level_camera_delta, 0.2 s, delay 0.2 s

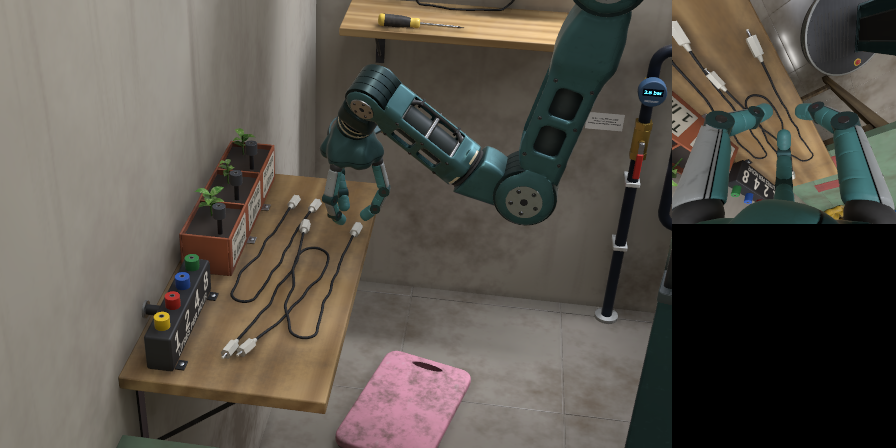R 37 857 1413, 0 100 -4, 37 -3 -93, 32, tips 0 -24 153, 21 12 153, -21 12 153. Base. Camera 955, 1 53 85, 100 -2 0

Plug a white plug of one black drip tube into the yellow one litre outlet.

R502498499500500500501t500500500i500500500m499500500 B561497439
